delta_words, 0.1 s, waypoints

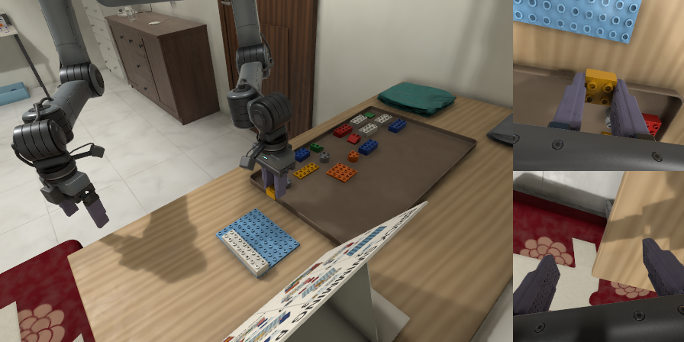R -441 482 494, -1 100 0, 91 1 -41, 94. L 9 489 560, 0 100 1, -64 0 77, 30. Base. Camera 560, -5 61 79, 100 7 0

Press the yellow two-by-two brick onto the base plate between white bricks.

R up 1 tipaway 0 L left 33 down 7 near 51 tipaway 0 close 10 B500500500
